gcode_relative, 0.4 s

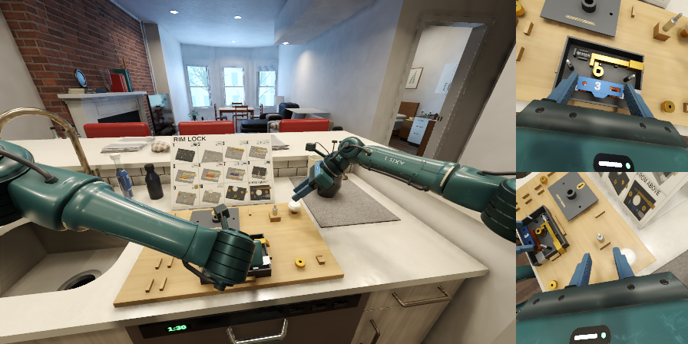R 619 -202 1047, 25 61 -76, 92 -39 0, 39. L 455 3 982, 66 0 -75, 0 -100 0, 83. Base. Camera 121 -12 1359, 90 -11 -41, -13 -99 0

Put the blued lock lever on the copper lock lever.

T2 G91 G1 X-1.4 Y0.1 Z-12.7 A0.0 B0.0 C0.0 S73.5
